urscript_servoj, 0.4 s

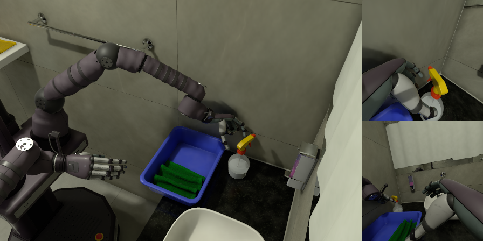R joints 51 66 100 147 35 -70 -52, 473 47 287, 45 72 -53, 87 -22 43, 114, tips 15 -24 137, 21 109 141, 4 109 141, -13 110 136, -28 111 118. L joints 5 42 -22 73 117 -6 -65, 810 422 174, 64 -24 -73, -42 -91 -7, 58, tips 15 9 140, 15 -92 141, 6 -35 80, -9 -32 70, -22 -32 62. Torso joints 528. Camera 974 -447 1102, -31 65 -69, 90 43 0
servoj([0.8902, 1.1593, 1.7445, 2.5628, 0.6113, -1.2167, -0.9066]) # right
rq_move(0) # right
set_thumb([0.015, -0.024, 0.137]) # right
set_index([0.021, 0.109, 0.141]) # right
set_middle([0.004, 0.109, 0.141]) # right
set_ring([-0.013, 0.110, 0.136]) # right
set_little([-0.028, 0.111, 0.118]) # right
servoj([0.0924, 0.7337, -0.3882, 1.2664, 2.0495, -0.1006, -1.1365]) # left
rq_move(126) # left
set_thumb([0.015, 0.009, 0.140]) # left
set_index([0.015, -0.092, 0.141]) # left
set_middle([0.006, -0.035, 0.080]) # left
set_ring([-0.009, -0.032, 0.070]) # left
set_little([-0.022, -0.032, 0.062]) # left
set_torso([0.528])

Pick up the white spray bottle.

servoj([0.1826, 0.8219, -0.2524, 1.1182, 2.0952, -0.1693, -1.2387]) # left
rq_move(157) # left
set_thumb([0.015, -0.004, 0.141]) # left
set_index([0.015, -0.077, 0.140]) # left
set_middle([0.006, -0.035, 0.077]) # left
set_ring([-0.009, -0.032, 0.067]) # left
set_little([-0.022, -0.033, 0.060]) # left
